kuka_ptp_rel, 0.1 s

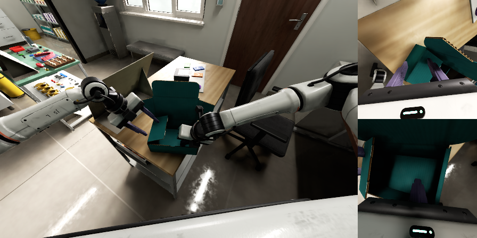R joints 90 34 -118 118 -126 51 -70, 425 -63 817, 30 27 -92, -15 -94 -32, 0. L joints 66 41 -71 101 -96 71 -94, 484 81 895, 9 -45 -89, 52 -74 43, 68. Torso joints 368. Base. Head -7 50. Camera 145 -10 1333, 64 -8 -76, -12 -99 0

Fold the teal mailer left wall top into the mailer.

R: GRIP(0.2)
L: PTP_REL {A1 0.76, A2 -1.88, A3 -0.33, A4 -2.19, A5 1.27, A6 1.50, A7 -9.72}
